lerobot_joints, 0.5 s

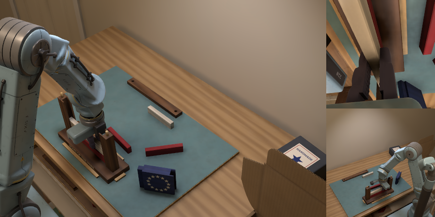R joints -10 19 14 133 -17 33 112, 387 129 82, 0 1 -100, 100 0 0, 12. Torso joints 488. Camera -36 -721 1026, 46 58 -67, 75 -66 -6
{"j1.pos": -9.7, "j2.pos": 18.9, "j3.pos": 13.7, "j4.pos": 133.3, "j5.pos": -16.9, "j6.pos": 33.1, "j7.pos": 111.6, "grip.pos": 17, "t1.pos": 487.7}

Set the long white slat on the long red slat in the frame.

{"j1.pos": -10.1, "j2.pos": 19.7, "j3.pos": 13.4, "j4.pos": 133.7, "j5.pos": -17.6, "j6.pos": 31.8, "j7.pos": 112.9, "grip.pos": 0, "t1.pos": 488.2}
